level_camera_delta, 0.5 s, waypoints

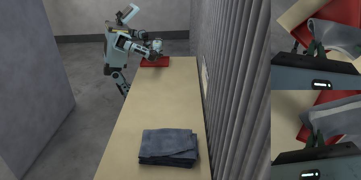R 175 988 2272, -6 99 11, -58 -13 81, 10. L 62 987 2441, 10 98 -16, 55 -19 -81, 11. Base. Camera 1127, -6 54 84, 99 10 0

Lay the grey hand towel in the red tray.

R524500520499473499497 L489501487497473501497 B500500500
